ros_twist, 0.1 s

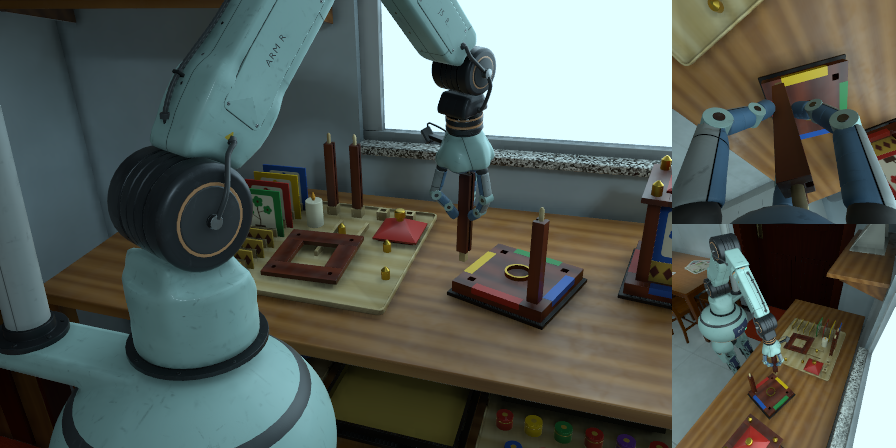R 488 -217 161, 9 -2 -100, 44 -90 6, 19, tips 0 -20 146, 14 8 146, -14 8 146. Base. Camera -539 -408 660, 82 35 -45, 36 -93 -6

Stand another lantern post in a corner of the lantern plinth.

twist: {linear: {x: -0.030, y: -0.036, z: -0.074}, angular: {x: 0.00, y: 0.00, z: 0.00}}
gripper: {position: 0.004}
thumb: {thumb_x: 0.000, thumb_y: 0.000, thumb_z: 0.000}
index: {index_x: 0.000, index_y: 0.000, index_z: 0.000}
middle: {middle_x: 0.000, middle_y: 0.000, middle_z: 0.000}
cmd_vel: {linear: {x: 0.000, y: 0.000}, angular: {z: 0.00}}
